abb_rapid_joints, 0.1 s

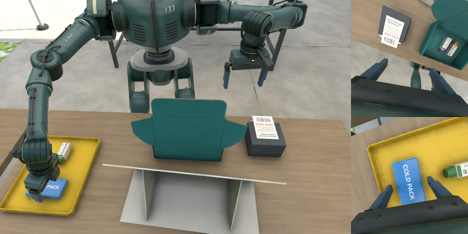R joints 85 28 -109 39 87 -79 114, 609 -394 34, -5 -29 -95, -98 19 -1, 91. L joints 102 65 -85 114 -79 103 -130, 396 291 237, 0 0 -100, 0 -100 0, 110. Torso joints 349. Base. Camera 1003 28 731, -69 3 -72, 7 100 -3
T_ROB_R: MoveAbsJ [85.1,28.2,-109.0,38.8,87.4,-79.4,114.1], vmax, fine, tool0;
T_ROB_R: g_MoveTo 91.5;
T_ROB_L: MoveAbsJ [101.8,65.4,-84.6,114.0,-78.8,102.6,-129.9], vmax, fine, tool0;
T_ROB_L: g_MoveTo 110.0;
Set_torso [348.6];
Set_base [0.0,0.0,0.0];

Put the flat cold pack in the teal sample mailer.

T_ROB_R: MoveAbsJ [84.3,27.7,-110.4,37.5,88.6,-77.7,113.6], vmax, fine, tool0;
T_ROB_L: MoveAbsJ [101.5,65.5,-84.8,114.1,-79.1,102.2,-129.9], vmax, fine, tool0;
Set_torso [351.5];
Set_base [-0.2,0.2,0.0];
